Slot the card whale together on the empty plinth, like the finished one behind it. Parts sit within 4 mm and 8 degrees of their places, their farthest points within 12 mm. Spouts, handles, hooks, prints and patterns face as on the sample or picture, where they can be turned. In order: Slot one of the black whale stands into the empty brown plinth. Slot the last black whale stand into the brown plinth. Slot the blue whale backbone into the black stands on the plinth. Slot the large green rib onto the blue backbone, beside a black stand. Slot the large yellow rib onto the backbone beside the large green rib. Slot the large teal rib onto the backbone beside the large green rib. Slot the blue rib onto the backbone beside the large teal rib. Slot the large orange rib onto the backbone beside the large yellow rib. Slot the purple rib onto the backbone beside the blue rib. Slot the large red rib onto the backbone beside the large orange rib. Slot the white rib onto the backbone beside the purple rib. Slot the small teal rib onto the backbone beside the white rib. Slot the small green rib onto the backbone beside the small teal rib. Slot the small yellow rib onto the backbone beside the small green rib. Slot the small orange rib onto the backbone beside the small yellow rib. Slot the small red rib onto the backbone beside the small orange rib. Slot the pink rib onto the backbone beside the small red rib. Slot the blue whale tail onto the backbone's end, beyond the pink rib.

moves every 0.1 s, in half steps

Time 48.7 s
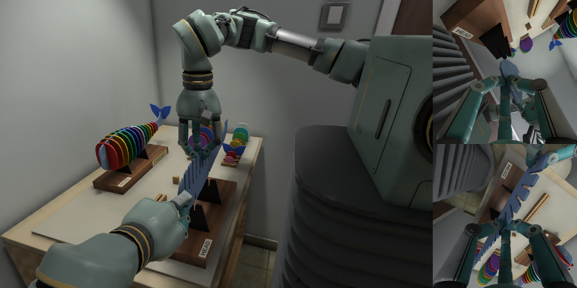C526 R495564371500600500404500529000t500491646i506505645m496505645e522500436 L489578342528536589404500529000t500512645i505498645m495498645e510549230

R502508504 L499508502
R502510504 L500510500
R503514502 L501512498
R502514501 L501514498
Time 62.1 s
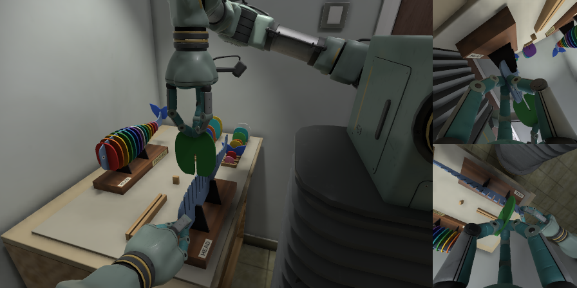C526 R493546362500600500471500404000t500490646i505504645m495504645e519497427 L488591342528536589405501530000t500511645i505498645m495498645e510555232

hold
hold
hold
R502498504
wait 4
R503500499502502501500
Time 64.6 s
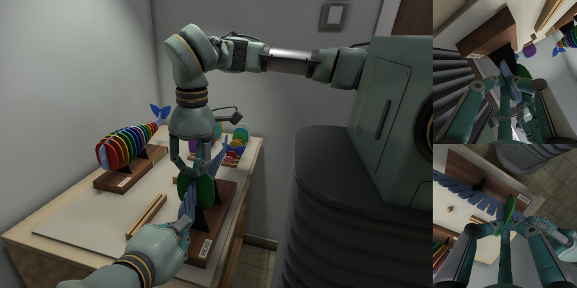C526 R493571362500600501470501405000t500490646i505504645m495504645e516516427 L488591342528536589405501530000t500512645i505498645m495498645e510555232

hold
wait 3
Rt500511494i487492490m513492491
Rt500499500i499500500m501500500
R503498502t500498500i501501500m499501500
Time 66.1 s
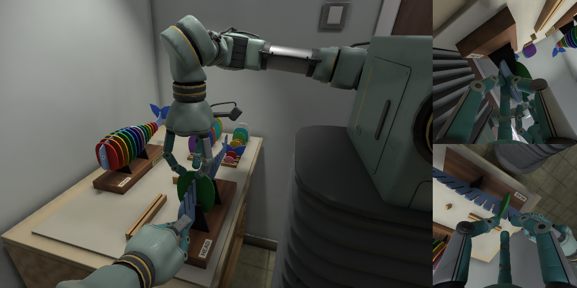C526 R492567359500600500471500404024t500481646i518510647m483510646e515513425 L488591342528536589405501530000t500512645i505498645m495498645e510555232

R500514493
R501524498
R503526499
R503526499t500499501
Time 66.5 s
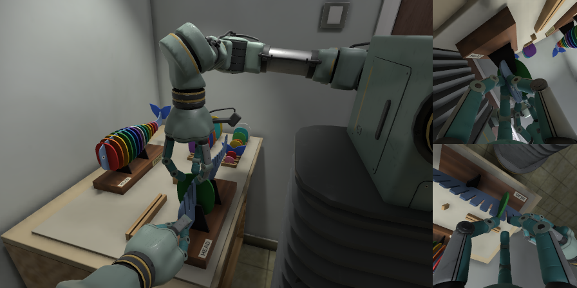C526 R492570358500600500471500404023t500481646i517510647m483510646e515516424 L488591342528536589405501530000t500512645i505498645m495498645e510555232

R503524499
Rt500498501
R502506501
R503480502
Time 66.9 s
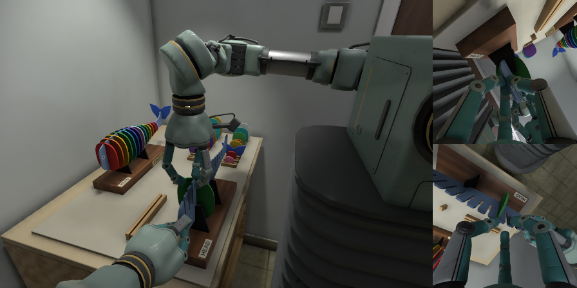C526 R492572358500600501471501404024t500481646i517510647m483510646e515518424 L488591342528536589405501530000t500512645i505498645m495498645e510555232

R503458502t500498501e502480501
R502436504t500499501
R502428511
R504442537t500501500
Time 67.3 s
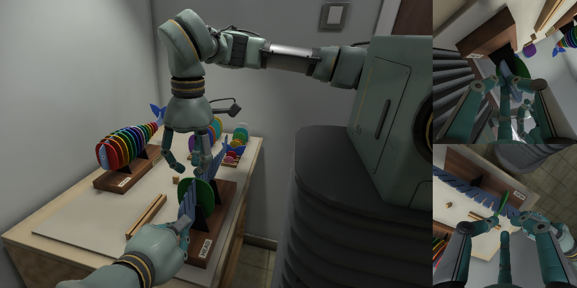C526 R492564359500600500471500404025t500479647i517510647m483510646e515512424 L488591342528536589405501530000t500512645i505498645m495498645e510554232

R507462568
R508484602
R509498627e545520605
R511508640
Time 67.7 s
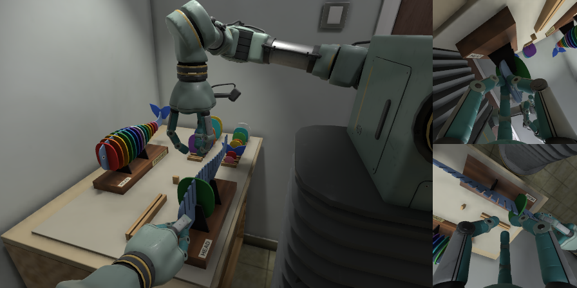C526 R493561372500600500471500404024t500480647i517510647m483510646e520509436 L488591342528536589405501530000t500512645i505498645m495498645e510555232

R512514646
R512520646
R511520645
R511522645e576544595
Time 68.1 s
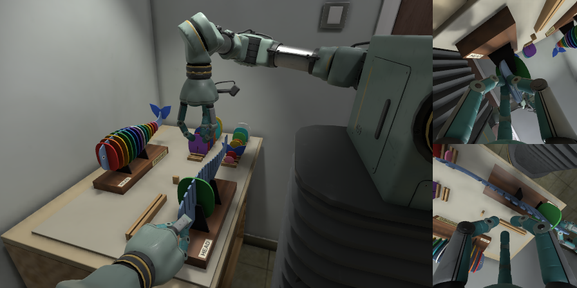C526 R494564395500600500471500404024t500480647i517510647m483510646e531515454 L488591342528536589405501530000t500512645i505498645m495498645e510554232

R510522646
R510524646
R510524646
R511524645
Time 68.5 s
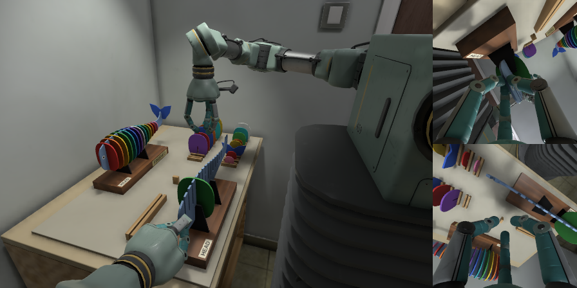C526 R496568421500600500471500404024t500480647i517510647m483510646e544521468 L488591342528536589405501530000t500512645i505498645m495498645e510554232

R511524645
R511524645e572538546
R511522645e570540540
R511522645
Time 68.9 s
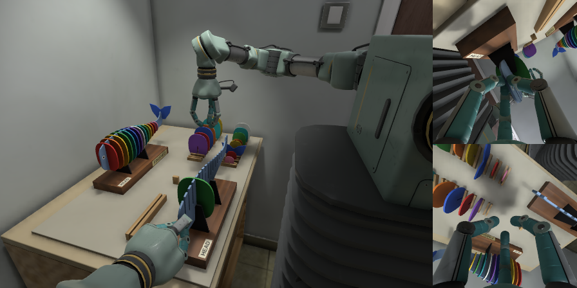C526 R497572444500600499471499404024t500480647i517510647m483510646e557526476 L488591342528536589405501530000t500512645i505498645m495498645e510554232

R511522645
R511524645
R511524645
R512522643
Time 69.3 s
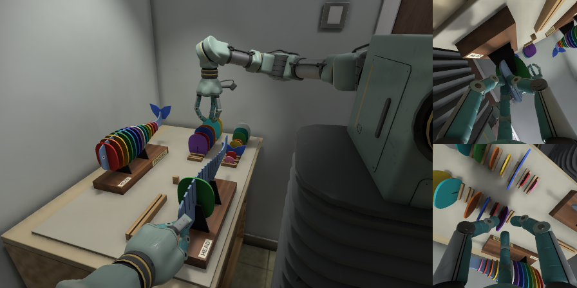C526 R498576468500600499471500404024t500480647i517510647m483510646e566531480 L488591342528536589405501530000t500512645i505498645m495498645e510554232

R510522642
R512522643
R510524642
R510526639
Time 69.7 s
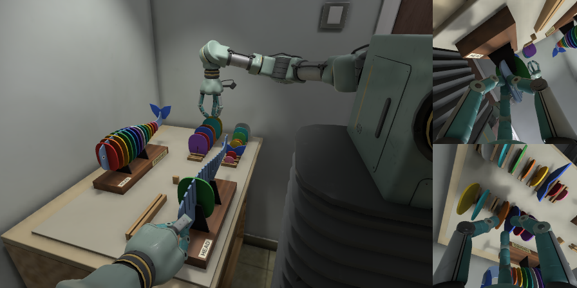C526 R500580491500600499471499404024t500480647i517510647m483510646e569533481 L488591342528536589405501530000t500511645i505498645m495498645e510554232

R509526634
R507528618
R509528598
R505534564
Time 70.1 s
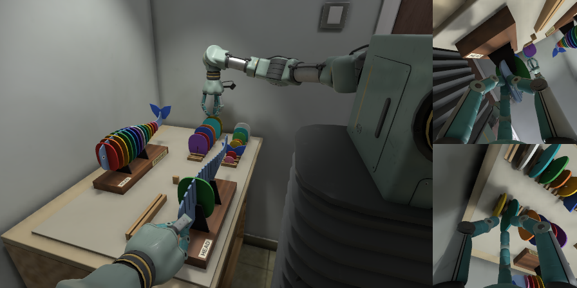C526 R501585508500600499471499404024t500480647i517510647m483510646e564535479 L488591342528536589405501530000t500511645i505498645m495498645e510554232

R504536534
R502532511
R502520501
R501508498
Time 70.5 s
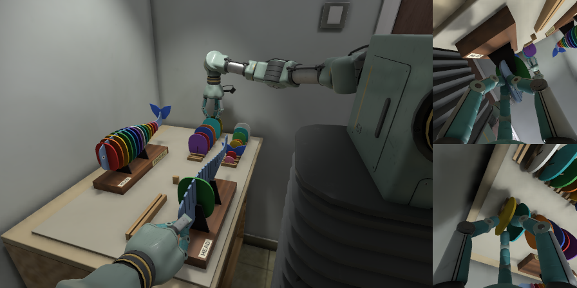C526 R501591513500600500471500404024t500480647i517510647m483510646e562537478 L488591342528536589405501530000t500512645i505498645m495498645e510554232

hold
hold
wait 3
R503496495
R502496494
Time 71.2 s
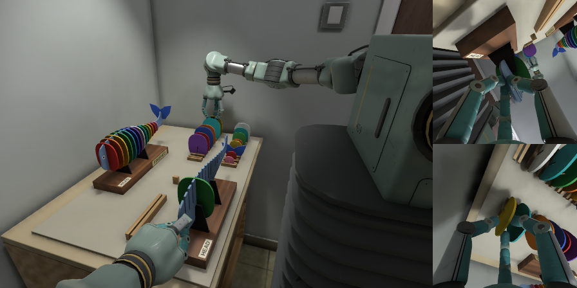C526 R501591513500600500471500404024t500480647i517510647m483510646e562537477 L488591342528536589405501530000t500512645i505498645m495498645e510554232

R502496494
hold
hold
hold
Rt500506500i495497500m504498501
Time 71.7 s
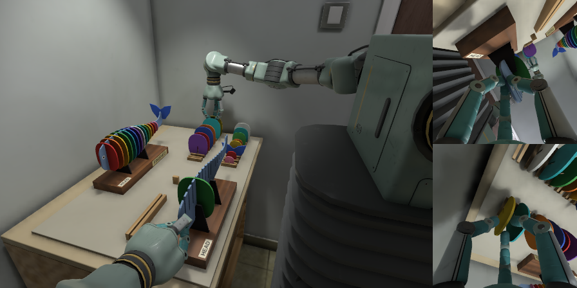C526 R501591513500600500471500404024t500480647i517510647m483510646e563537478 L488591342528536589405501530000t500512645i505498645m495498645e510554232

hold
Rt500506500i495497500m504497500
Rt500506499i495497499m505497499
Rt500506500i495497500m505497500
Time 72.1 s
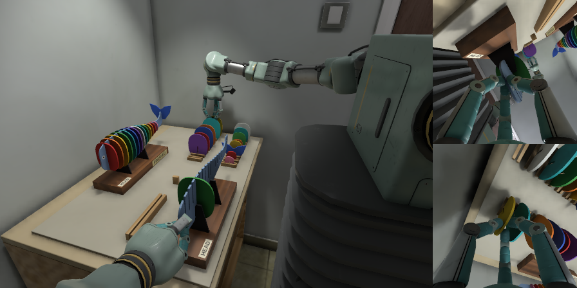C526 R501591513500600500471500404012t500487647i512507647m487508647e563537478 L488591342528536589405501530000t500512645i505498645m495498645e510554232

Rt500506500i495497500m505497500
Rt500500499i500500499m505497500
Rt500499499i501500499m506496499
Rm506496499
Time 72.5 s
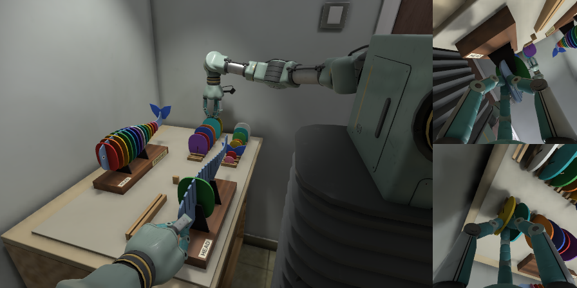C526 R501591513500600500471500404006t500487647i510506647m493505648e563537478 L488591342528536589405501530000t500511645i505498645m495498645e510554232

Rt500510496i490494495m508494495
Rt500520490i479488487m517489487
Rt500526484i473484479m524484478
R502490497i477484481m524483478
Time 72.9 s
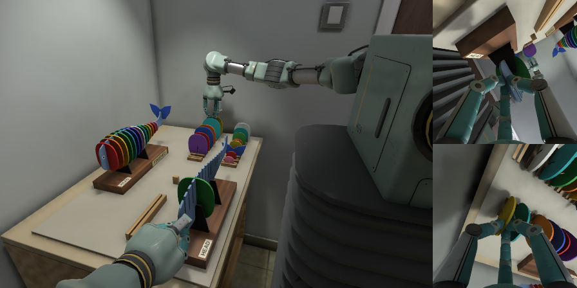C526 R501591513500600500471500404000t500491646i505505645m495505646e563537478 L488591342528536589405501530000t500512645i505498645m495498645e510554232

R502474497i476484480
R503450495t500523486m525484478
R502422494
R503396488
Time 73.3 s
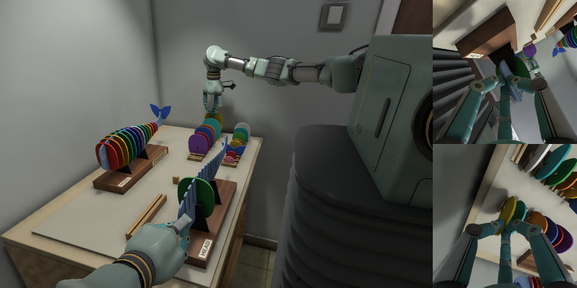C526 R501583512500600500471500404000t500491646i505505645m495505646e563535478 L488591342528536589405501530000t500512645i505498645m495498645e510554232

R503376478
R502366465m525484477
R500366447
R498374428
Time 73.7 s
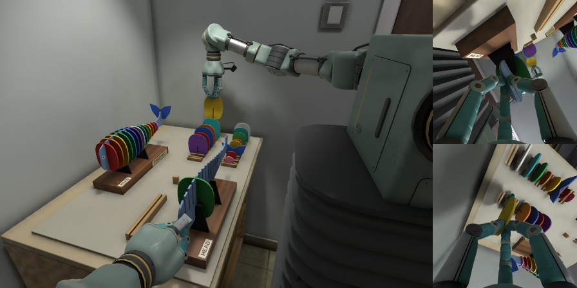C526 R501566508500600500471500404000t500491646i505505645m495505646e563525479 L488591342528536589405501530000t500512645i505498645m495498645e510554232

R497386408
R497402394e507432500
R498418381e513426499
R498434371t500523485e503432495
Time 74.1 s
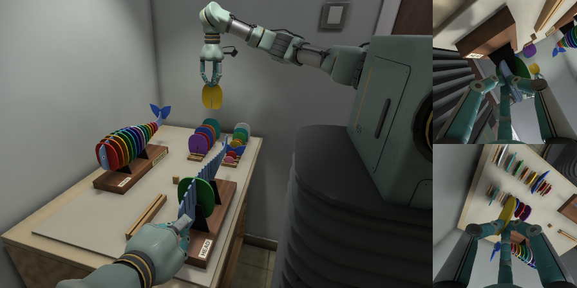C526 R500549493500600501471501404000t500491646i505505645m495505646e566514480 L488591342528536589405501530000t500512645i505498645m495498645e510554232

R496450362e497444491
R494464359
R494476356
R495482354
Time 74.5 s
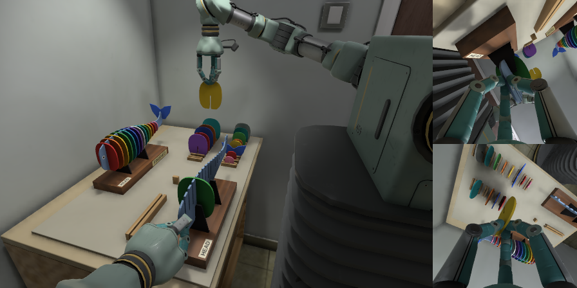C526 R498542468500600501471501404000t500491646i505505645m495505646e565506479 L488591342528536589405501530000t500512645i505498645m495498645e510555232

R496486355
R496488355
R496490355
R495490354
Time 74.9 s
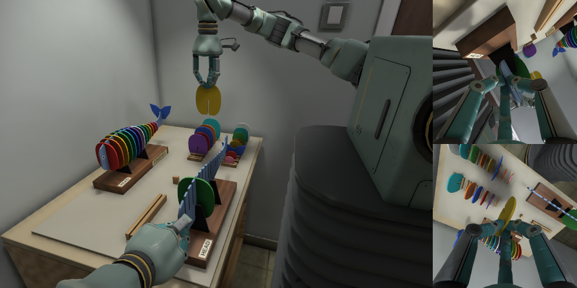C526 R497541448500600501471501404000t500491646i505505645m495505646e560501475 L488591342528536589405501530000t500512645i505498645m495498645e510555232

R495490354
R495490354e432476447
R495490354
R496488355
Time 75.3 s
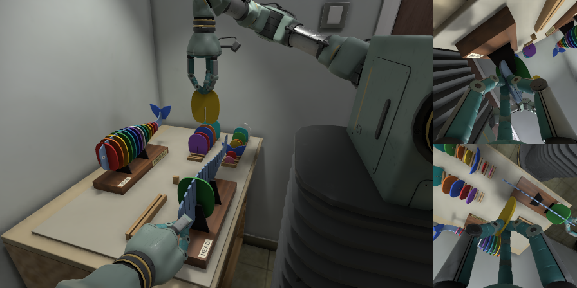C526 R496540421500600501471501404000t500491646i505505645m495505646e550496467 L488591342528536589405501530000t500512645i505498645m495498645e510554232

R496490355
R495488357
R496490355
R495490357e431478405
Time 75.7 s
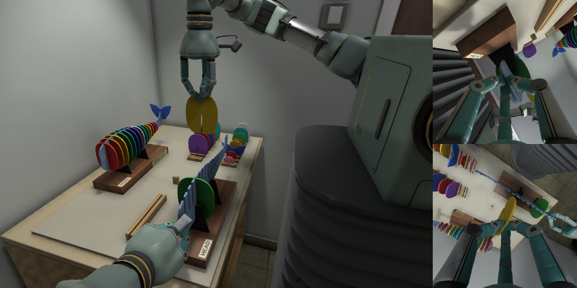C526 R495538401500600501471501404000t500491646i505505645m495505646e539490454 L488591342528536589405501530000t500512645i505498645m495498645e510554232

R496492355e433484402
R495494357
R495500357
R496510362
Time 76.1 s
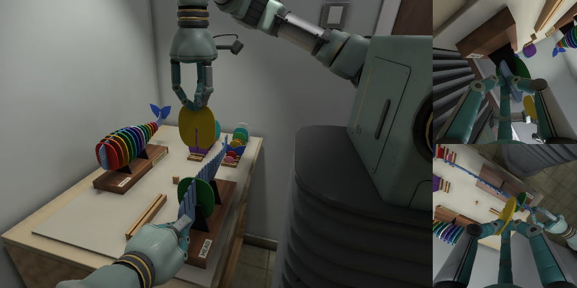C526 R493538375500600501471501404000t500491646i505505645m495505646e529486438 L488591342528536589405501530000t500512645i505498645m495498645e510555232

R497522375
R500532396
R500540428
R502540458
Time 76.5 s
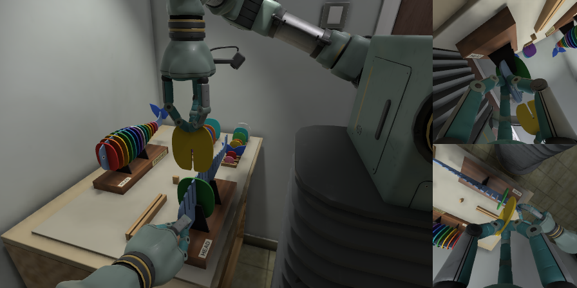C526 R492543359500600501471501404000t500491646i505505645m495505646e522487423 L488591341528536589405501530000t500512645i505498645m495498645e510555232

R502530482
R503520495
hold
hold
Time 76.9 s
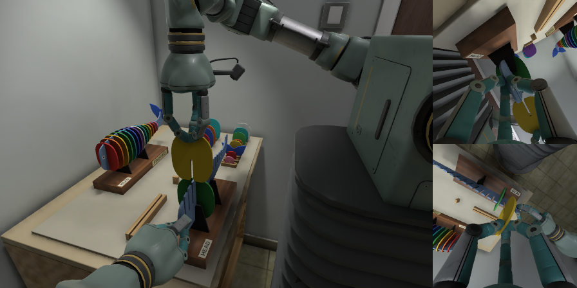C526 R492547357500600500471500404000t500491646i505505645m495505646e520490422 L488591342528536589405501530000t500512645i505498645m495498645e510555232

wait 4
R502498504
R504498505
hold
hold
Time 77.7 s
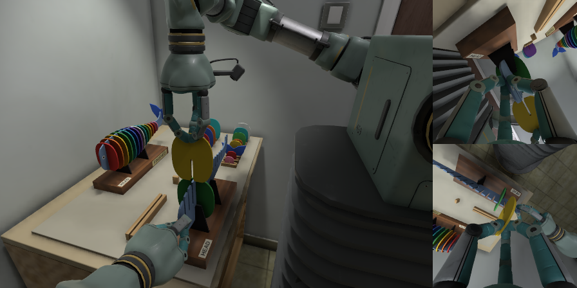C526 R492547357500600500471500404000t500491646i505505645m495505646e520490422 L488591342528536589405501530000t500512645i505498645m495498645e510555232

hold
R500500500502500501500
R497504501503500499500
R497514501
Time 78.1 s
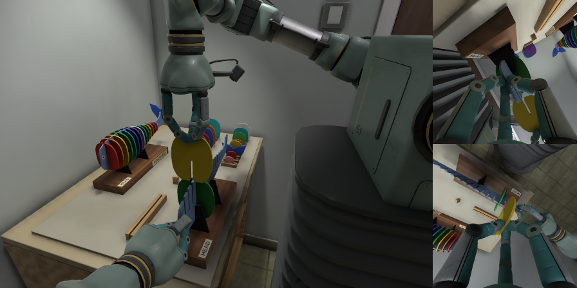C526 R492548357500600501471501404000t500491646i505505645m495505646e520490422 L488591342528536589405501530000t500512645i505498645m495498645e510555232

R500524500503498499500
R502538501e487538501
R504548501
R503554502
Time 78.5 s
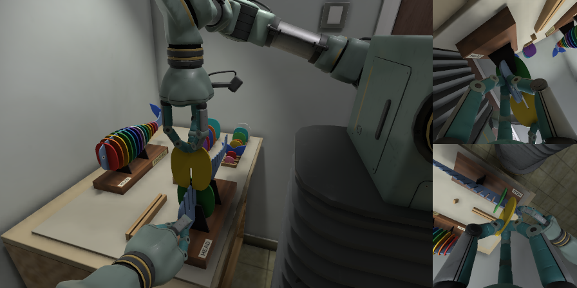C526 R492553357500600502472502404000t500491646i505505645m495505646e518494421 L488591342528536589405501530000t500512645i505498645m495498645e510555232

R503560502
R503556502
R503552502
R503546502
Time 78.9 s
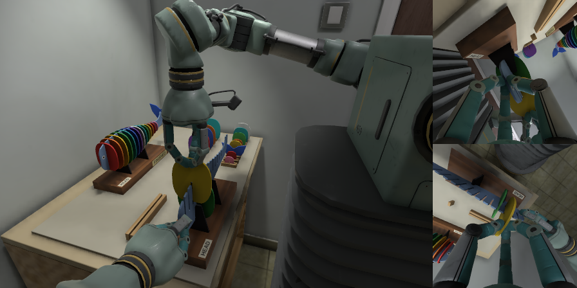C526 R492562357500600502472502404000t500491646i505505645m495505646e517501422 L488591342528536589405501530000t500512645i505498645m495498645e510555232

R503542502
R503540502
R503540502
R503538502
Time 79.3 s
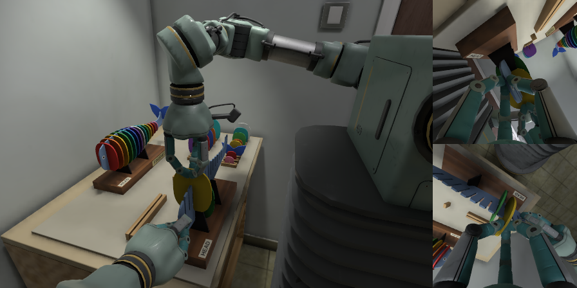C526 R492568357500600502472502404000t500491646i505505645m495505646e516505422 L488591342528536589405501530000t500512645i505498645m495498645e510555232

R503534502
R503524502
hold
hold
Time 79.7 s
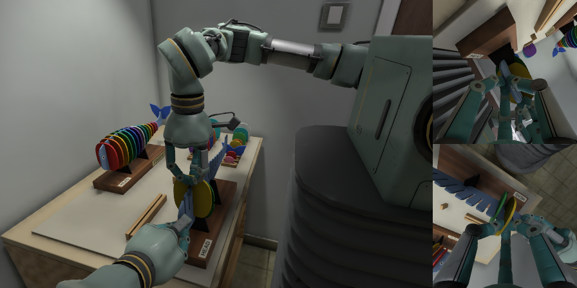C526 R492572357500600502472502404000t500491646i505505645m495505646e515508422 L488591342528536589405501530000t500512645i505498645m495498645e510555232

hold
hold
Rt500518490i481488486m519487485
R502500504t500506497i493495496m507495496
R502498504t500499500i501500500m499500500
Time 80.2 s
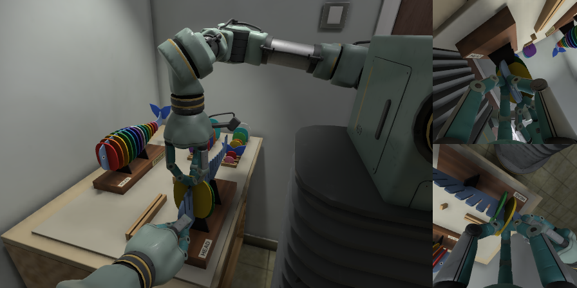C526 R492572357500600502472502404000t500491646i505505645m495505646e515508422 L488591342528536589405501530000t500512645i505498645m495498645e510555232

R503496502t500498500i502501500m499501500
R502488501t500497500i503501500m498501500
R502478497499502502500t500496499i503501499m497501499
R498468492497502501500t500491499i510504500m490504499
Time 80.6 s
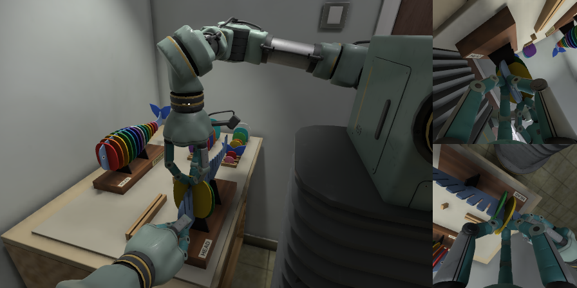C526 R492571357500600502472502404007t500487646i508507645m492507646e515507422 L488591342528536589405501530000t500512645i505498645m495498645e510555232

R497468486t500493500i510503501m489504500
R495476482497500501500i507502502m492502501e496500485
R496488481m497501501
R498504484
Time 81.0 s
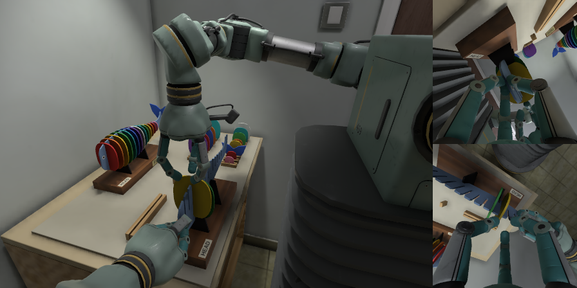C526 R491567354500600501471501404024t500480646i517510646m483510647e515506420 L488591342528536589405501530000t500512645i505498645m495498645e510554232

R501516491
R502524497
R502528501
R503530502
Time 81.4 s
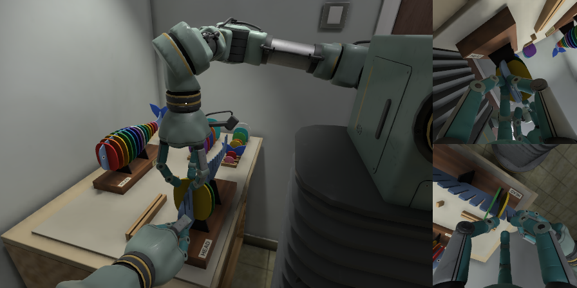C526 R490570353500600501471501404023t500481646i517510647m483510647e514508419 L488591341528536589405501530000t500512645i505498645m495498645e510554232

R502528501t500499501
hold
R503508502
R503484502
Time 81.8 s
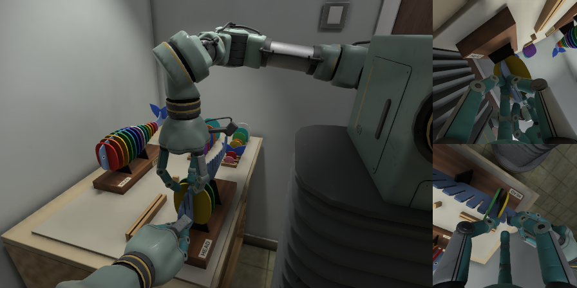C526 R490573353500600501471501404023t500481646i517510647m483510647e514510419 L488591341528536589405501530000t500512645i505498645m495497645e510554232

R505458503t500498501
R503430509
R504412522t500499500
R504416551t500501500
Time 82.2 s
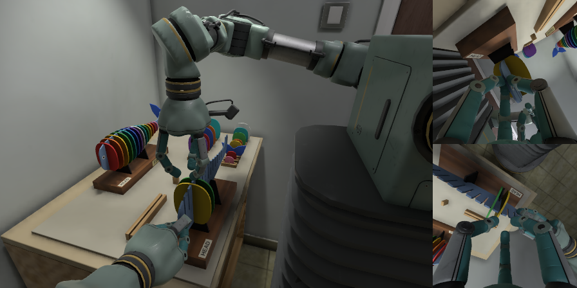C526 R490563355500600501471501404024t500479647i517510647m483510647e515504420 L488591342528536589405501530000t500512645i505498645m495498645e510554232

R507428579
R508452609e538484593
R510472628
R510490639
